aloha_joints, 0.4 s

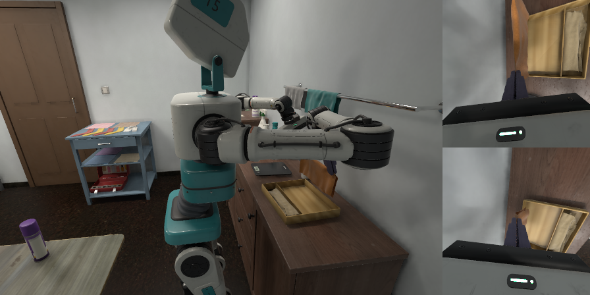R joints 95 31 -93 108 -110 75 -10, 528 -58 209, 44 14 -89, -90 3 -44, 3. L joints 87 46 -83 113 -110 76 -16, 524 140 210, 43 -17 -89, -90 -13 -41, 3. Torso joints 397. Base. Camera -10 -725 588, 14 93 -35, 99 -15 -2
[1.520, 0.805, -1.450, 1.978, -1.915, 1.328, -0.280, 0.02, 1.662, 0.535, -1.624, 1.877, -1.919, 1.301, -0.174, 0.02, 0.397, 0.000, 0.000, 0.000]

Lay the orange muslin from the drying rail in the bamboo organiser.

[1.445, 0.797, -1.483, 1.905, -1.960, 1.256, -0.330, 0.00, 1.588, 0.492, -1.657, 1.770, -1.967, 1.231, -0.217, 0.00, 0.397, 0.000, 0.000, 0.000]
